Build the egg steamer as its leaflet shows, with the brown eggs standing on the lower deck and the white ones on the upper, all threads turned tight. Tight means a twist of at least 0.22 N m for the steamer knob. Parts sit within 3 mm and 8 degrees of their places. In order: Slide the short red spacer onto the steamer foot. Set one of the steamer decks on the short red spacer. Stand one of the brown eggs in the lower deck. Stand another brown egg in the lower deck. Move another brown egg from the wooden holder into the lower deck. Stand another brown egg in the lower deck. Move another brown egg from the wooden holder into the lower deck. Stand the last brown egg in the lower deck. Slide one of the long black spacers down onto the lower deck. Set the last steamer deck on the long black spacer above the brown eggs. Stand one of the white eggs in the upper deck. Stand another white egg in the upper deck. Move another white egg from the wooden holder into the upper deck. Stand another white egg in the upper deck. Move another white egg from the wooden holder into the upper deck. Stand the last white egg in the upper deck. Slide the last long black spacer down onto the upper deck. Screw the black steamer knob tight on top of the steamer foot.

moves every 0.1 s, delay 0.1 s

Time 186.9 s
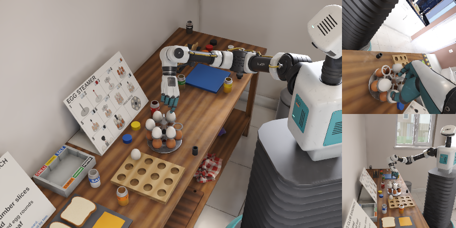C542 R494771567480598496521500402032t515514624i515579625m507543574r490540566l479539560e574735596

R483475479499521500500
R482484479500522501500t500499500i500501500
R482491478500523501500
R482495477500523500500
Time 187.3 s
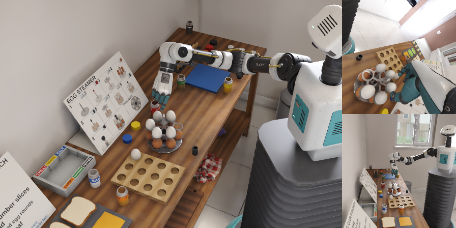C542 R485761557479598503484500401032t515514624i515580625m507543574r490540566l479539560e570738593

R480500475500525500500
R478504473500527501500
R478508474500527501500
R479512475501526500500
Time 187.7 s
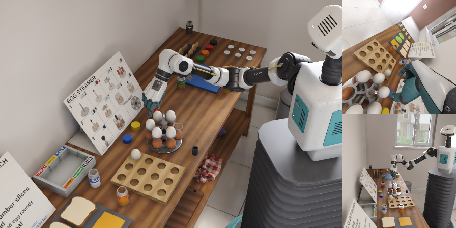C542 R477763548481598509452499412033t515514624i515580625m507543574r490540566l479539560e566749581

R480515476501525500500
R480519476501525501500
R481522477501524501500
R482524478501523500500
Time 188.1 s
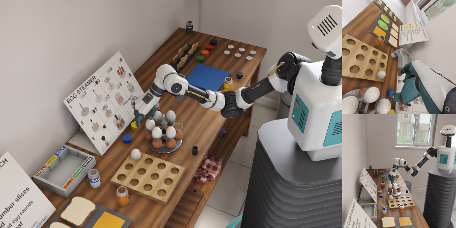C542 R468770538486598515423499437033t515514624i515580625m507543574r490540566l479539560e560761556

R485524481502519500500
R488523484502516500500
R492519488501512501500
R494516492501509501500
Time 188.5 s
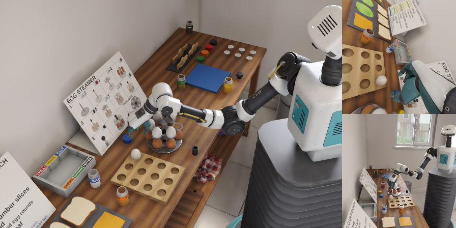C542 R461780531491598519408500460033t515514624i515580625m507543574r490540566l479539560e559765535

R497513495501506500500
R498508496500503500500
R500504498
R501502499
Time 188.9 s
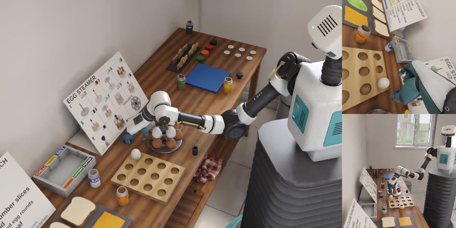C542 R459786529493598519406499467033t515514624i515580625m507543574r490540566l479539560e559765530

hold
R501499499
hold
hold
R499507498500501500500
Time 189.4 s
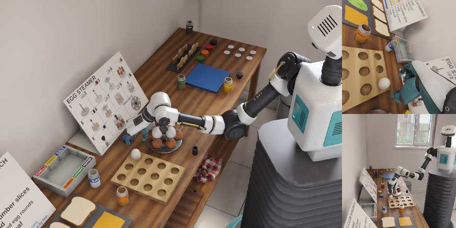C542 R459787529493598520406499467033t515514624i515580625m507543574r490540566l479539560e559766530

R496518498
R496530498
R498535499
R500531499
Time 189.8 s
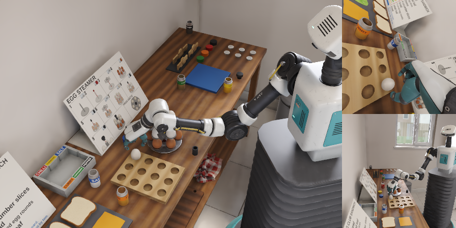C542 R458797528493598520405500468033t515514624i515580625m507543574r490540566l479539560e560766529

R501520499
R501511499
R501505499
hold
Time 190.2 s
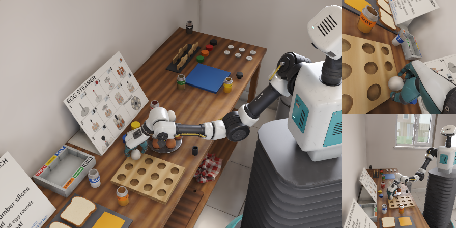C542 R457805528493598520405500468033t515514624i515580625m507543574r490540566l479539560e562767529

hold
Rt500505500i500495500
hold
Rt500505500i500495500
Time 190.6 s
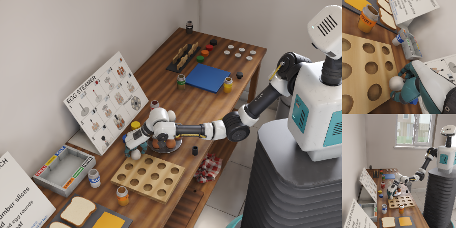C542 R457806528493598520405499468028t515517624i515576625m507543574r490540566l479539560e562767529

Rt500504500i500495500
Rt500504500i500495500
Rt500504500i500498500
Rt499502500i500497500
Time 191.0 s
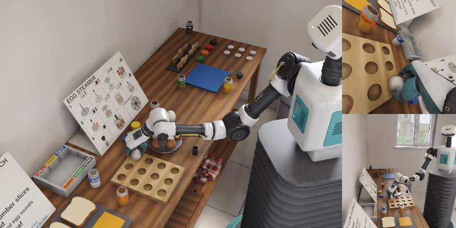C542 R457806528493598519405499468023t516520625i515573626m507543574r490540566l479539560e562767529

Rt500507499i501492499m500500499r500500498l500500498
Rt501512497i502486497m500500497r500500497
Rt501514497i502485497l501500497
Rt501515497i501484496m500500497r500500497l501501497
Rm500500497r500500497
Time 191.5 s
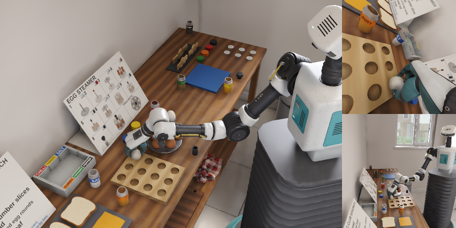C542 R457806528493598520405499468021t515521624i516572626m507543571r490540564l479539558e562767529

Rm500500497r500500497l500500498
Rm500500497r500500497l500500498
hold
R501497500m500500497r500501497l500501498
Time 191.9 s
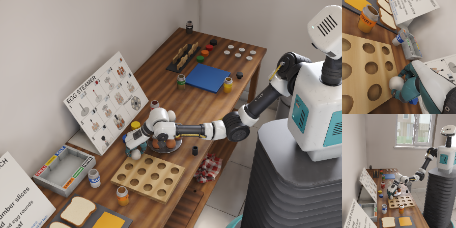C542 R457806528493598519405499468021t515521624i514571625m507543568r490540560l479539555e562767529

R501487500
R502475500
R506463500m500501498r499501498l500501498
R511455501500501500500
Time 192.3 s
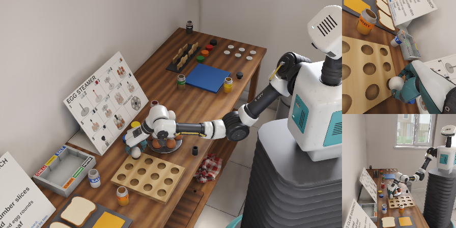C542 R457801528493598520405499468021t515521624i514571625m507543565r490541558l479540553e561767529

R522449505500502500500
R532447509500503501500m500501499r500502499
R541452515500503501500
R546458520500502501500
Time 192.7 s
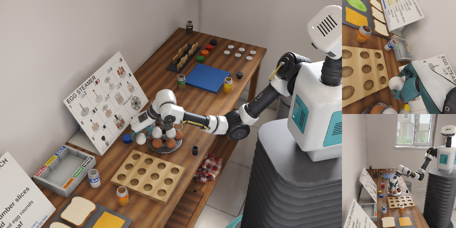C542 R466781531492598520404498470022t515521624i514571625m507545563r490542556l478541551e563768532

R548468526
R548479530
R542491529500499499500
R535501526500498498500
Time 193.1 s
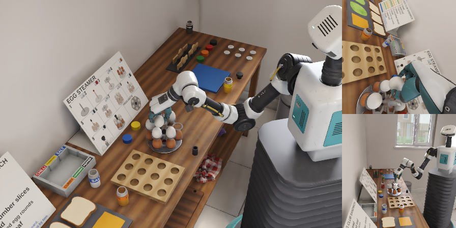C542 R486767542490598520404496472022t515521624i514571625m507545563r490543556l478541551e573771550

R530508523500498498500
R525513520500498498500
R520516515500498498500
R513516509500498498500
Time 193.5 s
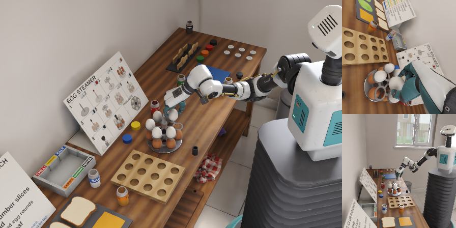C542 R500772554492598520405499469022t515521624i514571625m507545563r490543556l478541551e592754590

R507513504t500516497i503485497
R502510501
R500507499
R500504498
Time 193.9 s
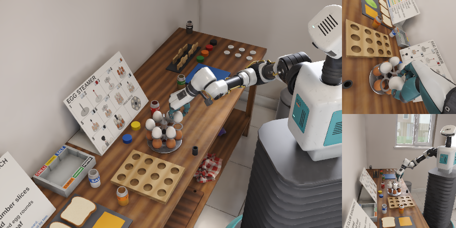C542 R503777556493598520405500468022t515521624i515572625m507545563r490543556l478541551e596750594

R500501499
hold
hold
hold
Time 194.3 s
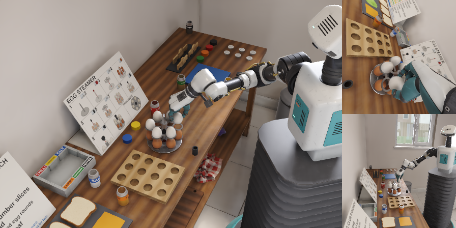C542 R503778556493598520405500468022t515521624i516572625m507545563r490543556l478541551e596751593

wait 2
R499499497
hold
R499499498
hold
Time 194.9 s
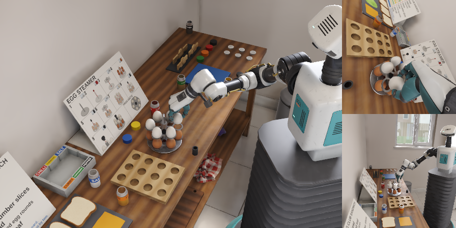C542 R503778555493598520405500468022t515521624i516572625m507545563r490543556l478541551e596753592

Rt502515497
R500499498
R500506499
R500513499
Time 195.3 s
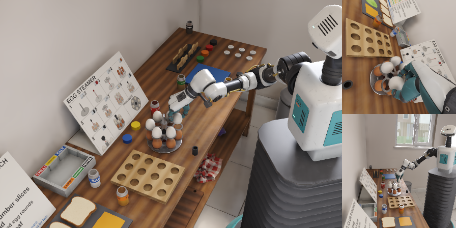C542 R503779555493598520405500468022t515521624i516572625m507545563r490543556l478541551e596753591

R500515499
R500513499
R500510499
R500507499t501512498i501488498
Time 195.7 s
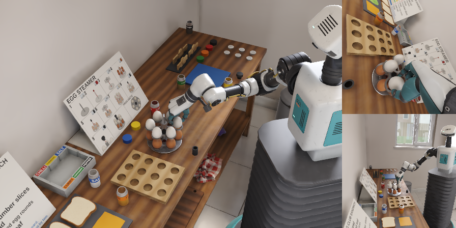C542 R503785556493598520405500468022t515521624i516572625m507545563r490543556l478541551e599758586

Rt500505499i500495499
Rt500499500i500501500
Rt500497500i500503500
R500500499t500496500i500505500
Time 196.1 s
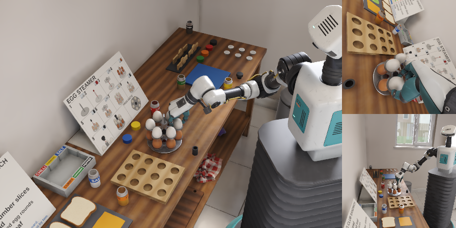C542 R503787556493598520405500468025t515519625i515573626m507545563r490543556l478541551e599760585

Rt500494500i500507500m500499505r500499502l501498502
Rt500496500i500505500m500498507r500498506l500498505
Rm500498508r500498504l500499504
Rm500500506r500497504l500500503
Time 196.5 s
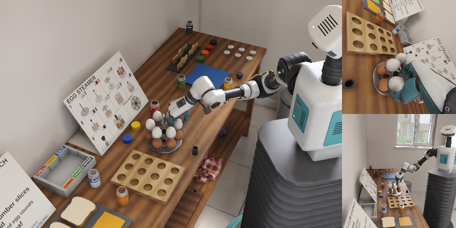C542 R503787556493598520405500468032t515514625i515579626m507544567r490542558l479540553e599760585

Rr500498504
Rm500501502l501500502
hold
Rm500500501r500500502l500500502
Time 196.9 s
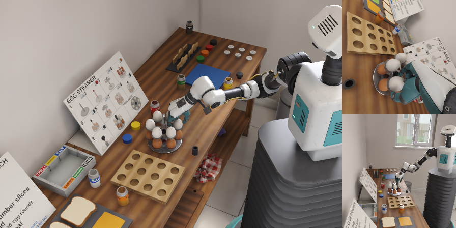C542 R503787556493598520405500468033t515514624i515579626m507544573r490539564l479539557e599760585

R500498498r500501501l500500502
R500492498r500501501
R500484499t500505500i500495500r500501501l501500502
R500476499
R500472499t500505500i500495500
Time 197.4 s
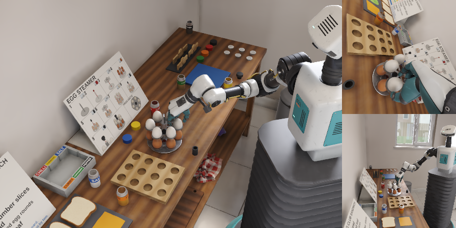C542 R502784556493598520405500468031t515515625i515579626m507544574r490540566l479539559e598758587

R500473499t500504499i500496499l500500499
R500478499t500501500i500499500l500499500
R500488498
hold
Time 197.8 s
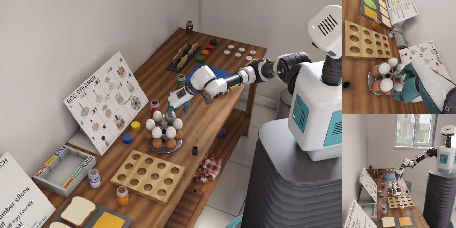C542 R502774556493598520405500468023t515520624i515573625m507544574r490540566l479539559e594746597

R500498498
hold
Rl500501500
hold
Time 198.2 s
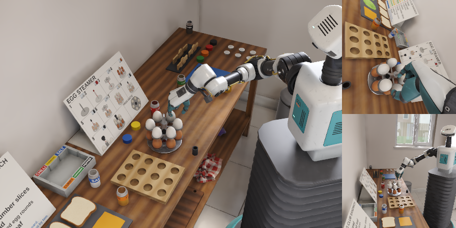C542 R503773556493598520405500468024t515519624i515574626m507544574r490540566l479538560e594744598

R500495498e500495501
R500488498e500492499
R499480499e501487497
R500476499e501483497
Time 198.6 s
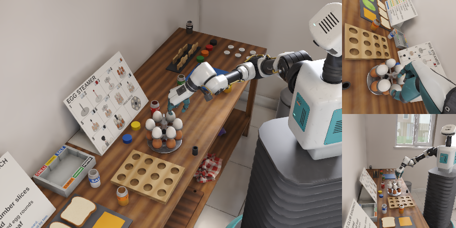C542 R502768556493598520405500468025t515519625i515574626m507544574r490540566l479539560e593742597

R501473498e500479499
R500476498e500482498
R499481499e502487495
R500481499e502486495
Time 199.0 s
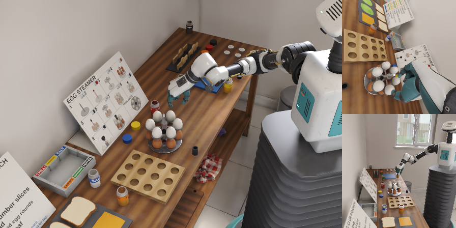C542 R503759556493598520405500468025t515519625i515574626m507544574r490540566l479539560e593736596

R500480498e502484496
R500480498e502484496
R500480498e501483497
R500480498e501482498
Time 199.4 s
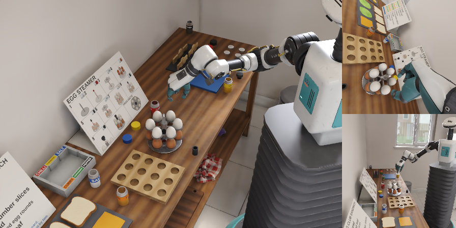C542 R503750556493598520405500468025t515519625i515574626m507544574r490540566l479539560e593731593

R500481498e501482498
R499483499e502483497
R499489499e503488496
hold
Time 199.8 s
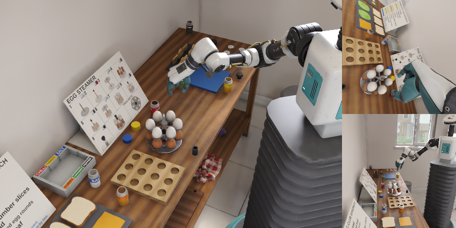C542 R502742556493598520405500468025t515519625i515574626m507544574r490540566l479539560e594724591

hold
hold
hold
hold
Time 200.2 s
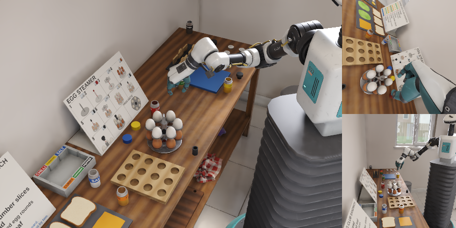C542 R503743556493598520405500468025t515519625i515574626m507544574r490540566l479539560e594723590

B500500497
B500500484
B500501466
B499502454
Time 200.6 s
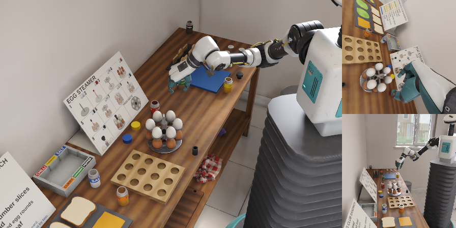C542 R505743560494598520404500471025t515519625i515574626m507544574r490540566l479539560e596724590

B499502452
B500501460
B500500477
hold
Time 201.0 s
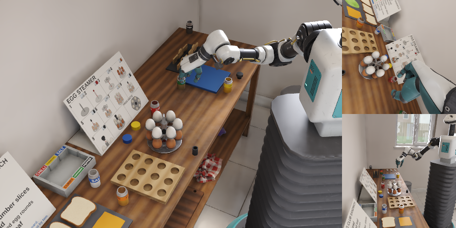C542 R516742574496598521401500483025t515519625i515574626m507544574r490540566l479539560e611723592

hold
hold
hold
hold
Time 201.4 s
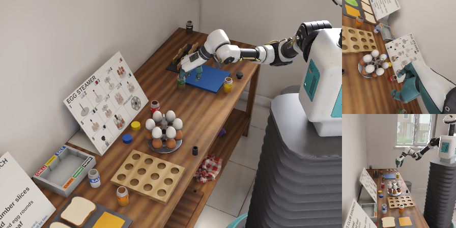C542 R516743574497598521401500484025t515519625i515574626m507544574r490540566l479539560e612723593

hold
hold
R500500498
R501508494496501499500
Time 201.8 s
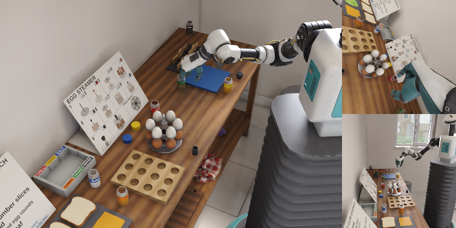C542 R516743574497598521401500484025t515519625i515574626m507544574r490540566l479539560e612723593

R503519488492501499500
R505532482487502498500
R506542477482503498500
R507548473479503498500
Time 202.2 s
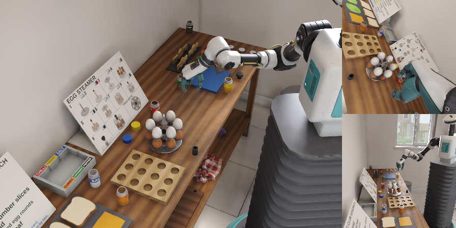C542 R518754568499600506401500486025t515519625i515574626m507544574r490540566l479539560e615727590

R509551472479503498500
R509550473479503498500
R507545476481503498500
R506539481485502499500
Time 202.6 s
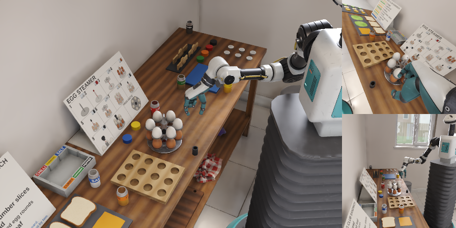C542 R521776556502597474400500491025t515519625i515574626m507544574r490540566l479539560e623735580

R504531485489502500500
R503524489492502500500
R502518492494501499500
R501513495496500500500
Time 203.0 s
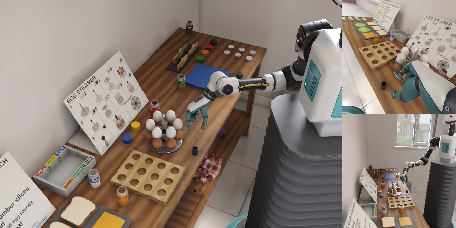C542 R523789549502591459400500493025t515519625i515574626m507544574r490540566l479539560e626739572

R500508497498500500500
R500504498
R500502498
R500500499
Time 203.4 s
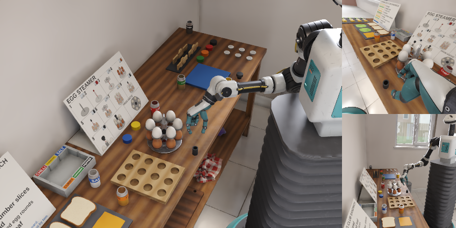C542 R524793548503590457400500494025t515519625i515574626m507544574r490540566l479539560e626740571

hold
hold
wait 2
R499505491
R498513483
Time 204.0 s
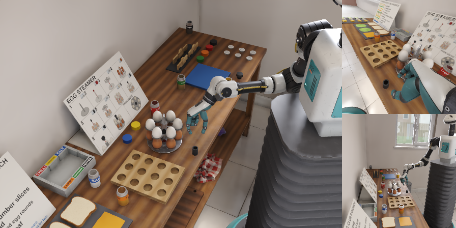C542 R524793548503590457400500493025t515519625i515574626m507544574r490540566l479539560e626740570

R496521477
R496526476500500500500
R497525482
R499520491
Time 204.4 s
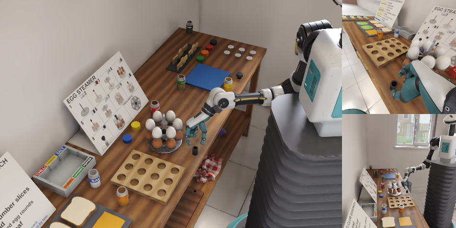C542 R522803539503590456400500493025t515519625i515574626m507544574r490540566l479539560e624746558

R500512497500500500500
R500506499
hold
hold
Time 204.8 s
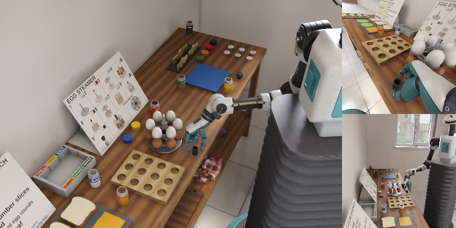C542 R522808538503590456400500493025t515519625i515574626m507544574r490540566l479539560e622747554

R500499499t500505500i500494500
hold
Rt500505500i500494500
Rt500505500i500494500
Rt500505500i500494500
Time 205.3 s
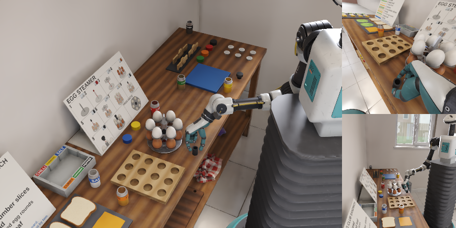C542 R522808538503590456400500493017t515524625i515568626m507544574r490540566l479539560e622747554

Rt500505500i500494500
Rt500502499i500497499
Rt500506498i501493498m500500499r500500499l500500499
Rt501510497i502489496m500500497r500500497l500500497
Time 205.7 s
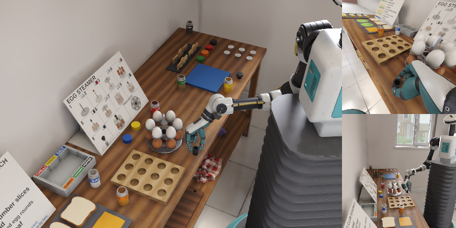C542 R522808538503590456400500493013t515526625i515564626m507544574r490540566l479539560e622747554

Rt501512497i502488497l501500497
Rt501512497m500500497r500500497
Rm500500497r500500497l501501498
Rt501510498i501491497m500500497l501500498
